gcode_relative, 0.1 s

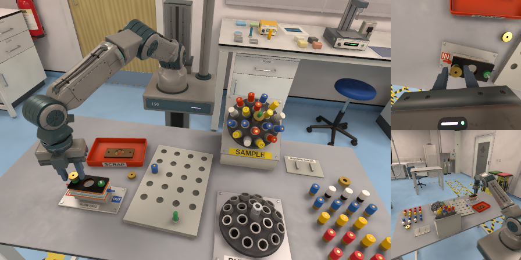R 708 -183 101, 0 0 -100, -26 96 0, 34. Camera 1119 184 653, -77 -4 -63, -9 99 5

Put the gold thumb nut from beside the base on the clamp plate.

G91 G1 X0.3 Y0.7 Z-0.3 A0.0 B0.1 C12.8 S34.2
